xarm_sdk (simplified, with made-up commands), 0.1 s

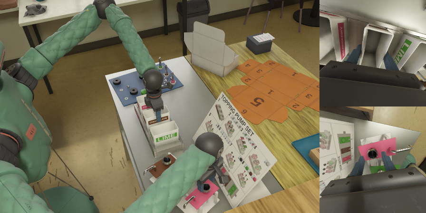R 802 -377 140, 0 0 -100, -84 -55 0, 49. L 683 62 93, 0 0 -100, 17 -98 0, 61. Camera 597 -959 1082, 8 73 -68, 99 -16 -6
right.set_servo_cartesian([802.3, -377.3, 139.9, -179.8, 0.2, -56.9])
right.set_gripper_position(381)
left.set_servo_cartesian([683.4, 61.6, 93.1, 179.9, 0.1, 10.0])
left.set_gripper_position(472)

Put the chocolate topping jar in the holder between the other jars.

right.set_servo_cartesian([801.4, -375.4, 114.7, -179.9, 0.2, -56.8])
left.set_servo_cartesian([683.7, 61.6, 91.6, 179.8, 0.1, 10.1])
left.set_gripper_position(557)
